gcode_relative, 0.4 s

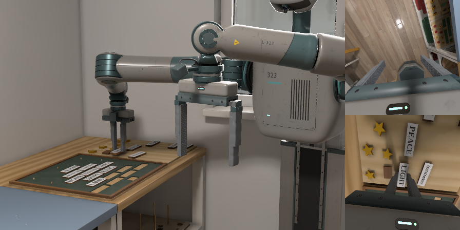R 93 -787 35, 0 0 -100, -23 97 0, 29. L 709 91 272, 0 0 -100, 0 -100 0, 128. Camera 1659 752 572, -77 -61 -18, -62 78 0

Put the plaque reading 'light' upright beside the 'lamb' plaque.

T1 G91 G1 X47.4 Y38.0 Z11.1 A-0.2 B0.0 C35.2 S22.4
